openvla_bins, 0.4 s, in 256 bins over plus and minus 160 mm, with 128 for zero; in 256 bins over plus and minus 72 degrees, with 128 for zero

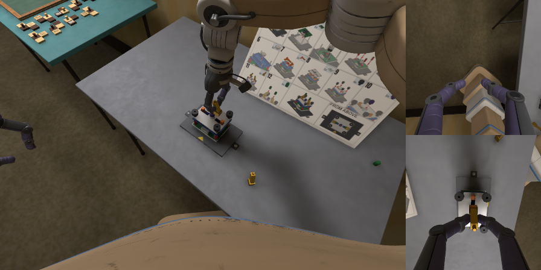R 41 -90 583, 0 50 87, -64 66 -38, 6, tips 0 -11 145, 0 12 146. L -420 38 439, 0 50 87, 67 -64 37, 29, tips 0 23 146, 0 -22 146. Base. Head -5 60. Camera 619, 0 -50 -87

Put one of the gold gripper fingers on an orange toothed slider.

126 130 133 128 128 128 0 128 128 128 128 128 128 128 128 128 128 128 128 59 128 128 128 128 128 128 128 128 128 128 128
